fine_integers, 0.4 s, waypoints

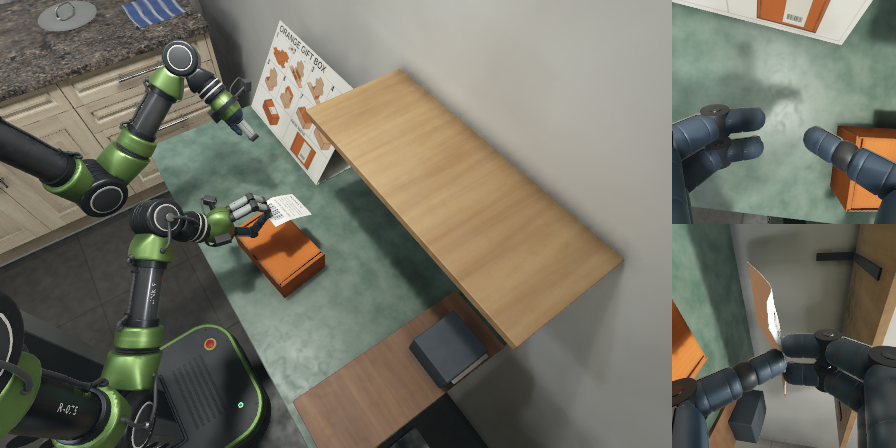R 480 -5 217, 98 -14 -17, 18 4 98, 0, tips 0 -7 129, 12 6 130, -12 6 130. L 554 249 201, 31 -3 -95, 12 -99 7, 26, tips 0 22 130, 12 -21 131, -12 -21 131. Base. Camera 328 -475 925, 31 43 -85, 83 -56 1
47983,-498,21731,13533,12589,9818,0,0,-696,12861,1152,635,12966,-1151,592,13031,55410,24944,20116,30454,1968,4864,2621,0,2221,12971,1151,-2098,13056,-1151,-2121,13054,0,0,0

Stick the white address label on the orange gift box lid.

47998,-765,21719,13548,12586,9834,0,0,-250,12589,1152,167,12687,-1151,207,12821,55425,24687,20165,30470,1969,4862,2591,0,2215,12977,1151,-2073,13044,-1151,-2082,13118,80,2571,0
